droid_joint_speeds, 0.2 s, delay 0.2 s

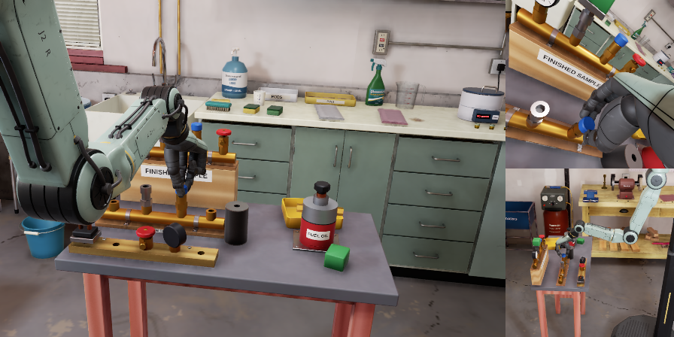R joints -13 12 92 -6 -67 11, 650 129 115, 0 1 -100, 100 5 0, 18, tips 8 32 147, 32 66 149, 13 71 150, -13 49 74. Torso joints 835. Base. Camera -210 -403 530, 87 35 -34, 39 -92 5

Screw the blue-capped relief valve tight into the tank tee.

[-0.07, 0.04, -0.07, -0.20, -0.09, 0.35, 1.00, 0.018, 0.000, -0.004, 0.000, 0.000, 0.000, 0.000, -0.006, -0.004, 0.000, 0.005, -0.014, 0.000, 0.000, 0.000, 0.00]
